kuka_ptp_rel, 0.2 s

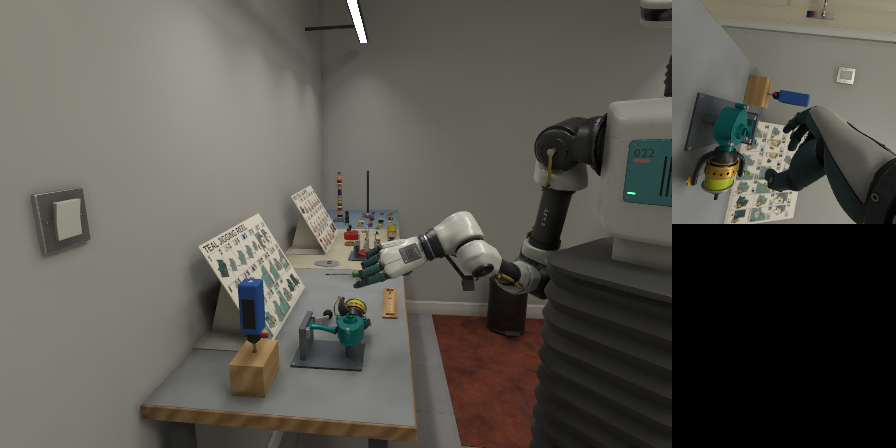R joints -13 12 131 -31 -67 -21, 375 -394 990, 18 -81 -56, 98 18 6, 49, tips 18 10 123, 17 89 126, 4 58 111, -11 43 97, -20 36 78. Torso joints 390. Base. Camera 873 269 1300, -51 -83 -21, -85 53 -2

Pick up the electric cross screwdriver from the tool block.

GRIP(96.0)
SET_thumb({thumb_x -1.4, thumb_y -5.7, thumb_z -1.0})
SET_index({index_x 1.0, index_y 1.5, index_z 0.0})
SET_middle({middle_x 0.9, middle_y 12.6, middle_z 0.9})
SET_ring({ring_x 0.1, ring_y 34.3, ring_z 5.4})
SET_little({little_x -5.4, little_y 53.6, little_z 7.2})
